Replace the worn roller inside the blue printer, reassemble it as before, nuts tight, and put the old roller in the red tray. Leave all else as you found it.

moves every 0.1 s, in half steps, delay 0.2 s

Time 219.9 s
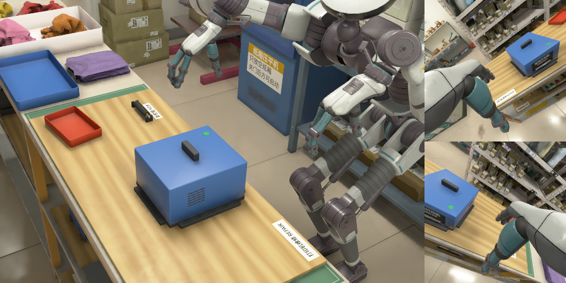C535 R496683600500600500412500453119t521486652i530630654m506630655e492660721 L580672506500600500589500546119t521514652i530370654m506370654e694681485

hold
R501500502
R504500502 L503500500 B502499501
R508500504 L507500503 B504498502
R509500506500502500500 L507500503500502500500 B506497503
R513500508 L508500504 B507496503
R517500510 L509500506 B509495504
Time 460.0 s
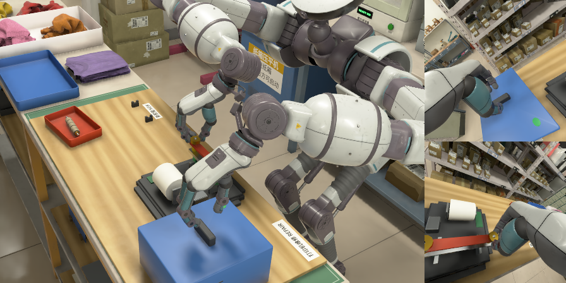C535 R496705552500600500400500504011t515540652i524577654m506565651e474635653 L504691459500600500587500549042t521474653i530411654m506411654e640658481

hold
R500496490498496499500t509522493i504483494m500498499
R500494490500488497500t499500500i499500500m500499500
R500492490500478497500t500499500i499500500m500501500
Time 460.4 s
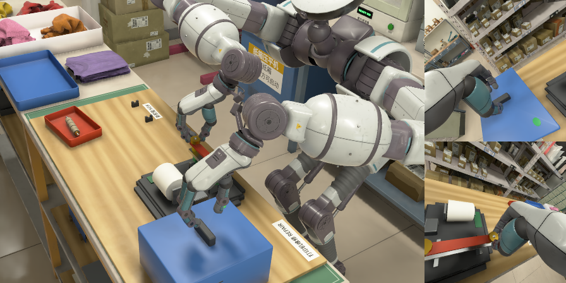C535 R496705552499600500400499507011t515540651i524577654m506565651e474635652 L504691459500600500587500549042t521474653i530411654m506411654e640658481

R500492490498468499500i499500500e493496528
R501494493498454499500t501500499i500500499m500501499
R502496494498442499500i500500499m500501499
R502496494498434499500t501497499i499503499m500505499e476520565
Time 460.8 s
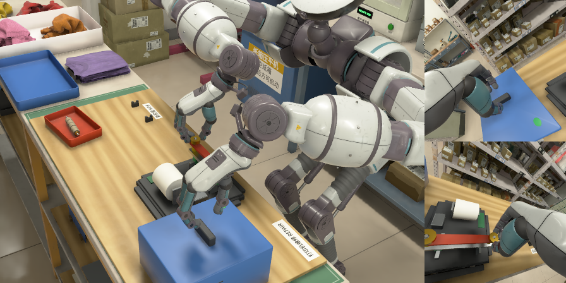C535 R496704552500600500401500489017t514537652i523580655m506568652e473635655 L504691459500600500587500549042t521474653i530411654m506411654e640658481

R504498495498430499500t505493501i501507500m501515502
R504498495498440499500t507492502i504510500m501520503
R501500498498456499500t506495502i504505501m501519503e485522544
R500500500498476499500t503499501i502500500m500507501
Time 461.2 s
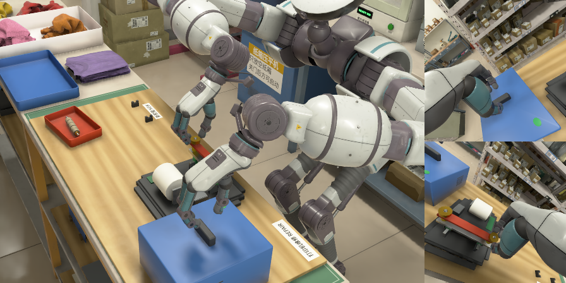C535 R496704551500600501416500445029t517532652i524585654m506577652e468639668 L504691459500600500587500549042t521474653i530411654m506411654e640658481

Ri503497500m499499500
Ri503497500m499496500
hold
Rt500502500
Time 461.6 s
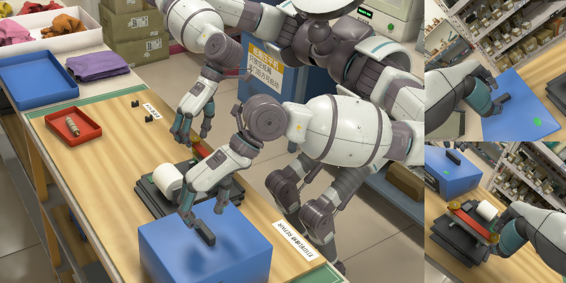C535 R496704551500600500425500434038t521530653i528587654m506588654e467641673 L504691459500600500587500549042t521474653i530411654m506411654e640658481

R500504500t500505500i500497500m500497500
R500508500i500495500m500496500
Rt500504500i500495500m500496500
R500502500t500504500i500495500m500496500
Rt500504500i500495500m500496500
